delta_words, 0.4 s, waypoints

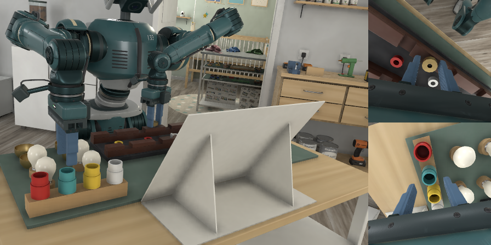R -219 312 696, 0 100 0, -57 0 82, 54. L -66 371 1154, 0 100 0, 52 0 85, 36. Base. Camera 444, 3 30 95, 100 -10 0

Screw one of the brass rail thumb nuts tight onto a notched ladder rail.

R right 0 tipaway 0 L right 0 ccw 29 close 21 B500500500
